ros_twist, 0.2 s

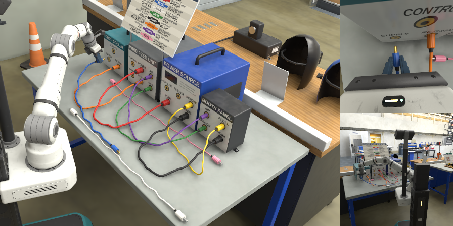R 440 677 77, 36 13 -92, 34 -94 0, 18. Base. Camera 35 -1289 1162, 33 74 -59, 93 -36 7

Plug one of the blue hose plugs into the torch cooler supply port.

twist: {linear: {x: 0.018, y: 0.004, z: -0.036}, angular: {x: 0.00, y: 0.00, z: -0.02}}
gripper: {position: 0.000}
cmd_vel: {linear: {x: 0.000, y: 0.000}, angular: {z: 0.00}}
